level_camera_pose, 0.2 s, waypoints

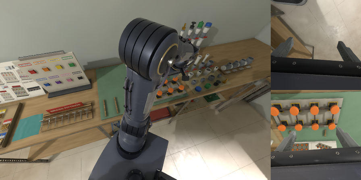R 201 472 429, -8 98 21, -94 0 -35, 100. L -463 482 -263, 0 100 0, -41 0 -91, 110. Base. Head -66 54. Camera 745, 0 81 58, 100 0 0
R550618357492598521406500465100 L384621184500600500459500409110 B500500500 E500500

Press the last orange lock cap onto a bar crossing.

R561620359496599515405500470100 L384620185
